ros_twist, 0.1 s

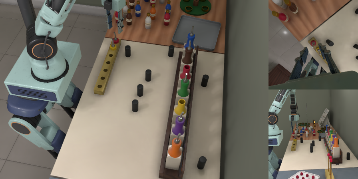R 199 377 905, -1 1 -100, 93 -38 -1, 48. Base. Camera 541 -785 1903, -13 62 -77, 98 21 0

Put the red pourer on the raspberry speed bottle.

twist: {linear: {x: 0.005, y: 0.000, z: -0.084}, angular: {x: 0.00, y: 0.00, z: 0.00}}
gripper: {position: 0.048}
cmd_vel: {linear: {x: 0.000, y: 0.000}, angular: {z: 0.00}}
